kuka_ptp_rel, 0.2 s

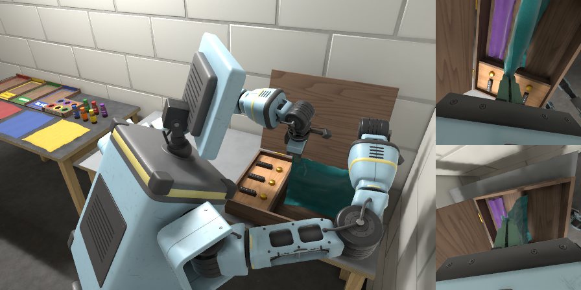R joints 130 37 -77 75 90 -92 -82, 651 -238 224, 25 14 -96, -83 -48 -28, 2. L joints 143 -5 -93 67 -85 97 11, 550 -61 225, 24 14 -96, -83 -48 -28, 2. Torso joints 343. Base. Camera -142 -670 891, 43 71 -56, 84 -53 -3

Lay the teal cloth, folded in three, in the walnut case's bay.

R: PTP_REL {A1 -0.92, A2 -1.76, A3 -0.29, A4 -2.48, A5 -0.86, A6 1.10, A7 -0.91}
R: GRIP(0.0)
L: PTP_REL {A1 -1.14, A2 0.78, A3 -0.76, A4 -0.11, A5 -0.92, A6 -1.02, A7 -0.91}
L: GRIP(0.0)
